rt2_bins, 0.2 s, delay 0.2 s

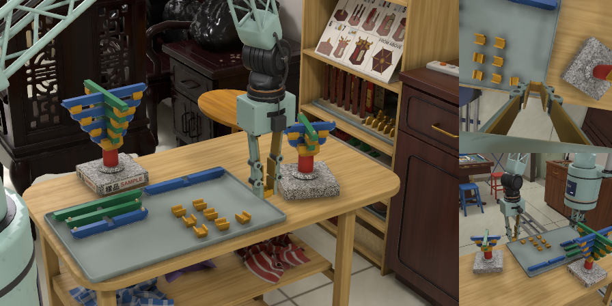R 796 301 85, 1 0 -100, 100 5 1, 27. Base. Camera -79 -1015 923, 46 78 -43, 86 -51 -1

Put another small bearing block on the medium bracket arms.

0 144 141 158 127 128 111 255 128 128 128
